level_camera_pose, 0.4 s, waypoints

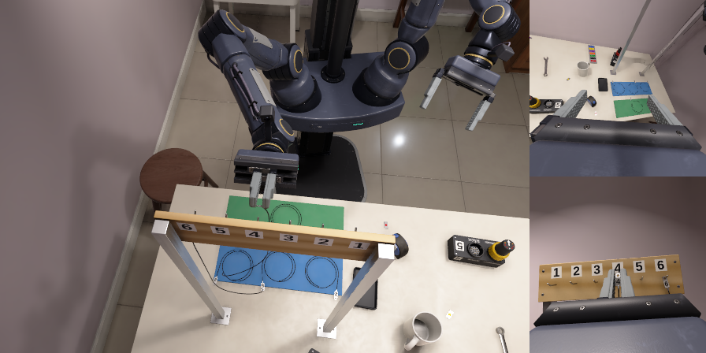R -21 538 269, -10 -48 -87, -99 -1 12, 9. L 411 709 568, -43 60 -68, -90 -26 35, 110. Base. Camera 1957, -2 87 50, 100 3 0
R495635317490452413401499512009 L603677392457560432410474535110 B500500500

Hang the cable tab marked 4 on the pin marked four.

R494635316490452413401499512000
